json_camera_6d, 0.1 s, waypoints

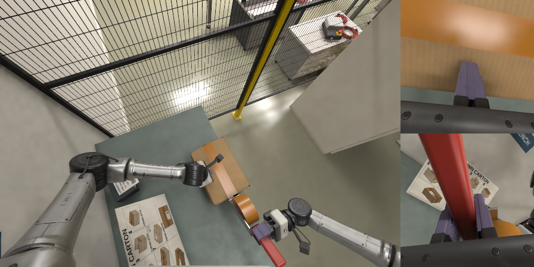R 200 353 571, -90 40 -16, -28 -82 -50, 22. L 33 181 754, 33 19 92, 43 84 -33, 0. Base. Head 0 69. Camera 1840, 0 -36 -93
{"right": {"position": [0.200, 0.353, 0.571], "rotation": [0.330, 0.410, -0.850, -0.277, -0.819, -0.502], "gripper": 0.022}, "left": {"position": [0.033, 0.181, 0.754], "rotation": [0.841, -0.504, -0.196, 0.427, 0.842, -0.331], "gripper": 0.000}, "base": [0.000, 0.000, 0.000], "head": [-0.001, 1.199]}

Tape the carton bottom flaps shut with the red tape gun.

{"right": {"position": [0.200, 0.359, 0.586], "rotation": [0.336, 0.430, -0.838, -0.271, -0.808, -0.523], "gripper": 0.000}, "left": {"position": [0.032, 0.183, 0.757], "rotation": [0.846, -0.501, -0.184, 0.428, 0.842, -0.329], "gripper": 0.000}, "base": [0.000, 0.000, 0.000], "head": [-0.009, 1.199]}
